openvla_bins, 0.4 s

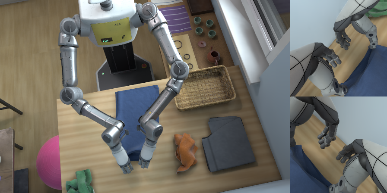R -101 381 1452, 11 50 86, 41 77 -49, 69, tips 11 6 133, 25 91 136, 6 91 136, -12 92 131. L -2 351 1453, 1 47 88, 32 -84 44, 59, tips 12 -13 134, 25 -89 135, 6 -89 135, -11 -89 131. Base. Camera 1534, -4 -38 -92

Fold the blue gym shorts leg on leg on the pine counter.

128 127 123 128 128 128 172 129 132 129 128 128 128 128 128 128 128 128 128 128 128 128 128 128 128 145 128 128 128 128 128 128 128 128 128 128 128 128 128 128 128
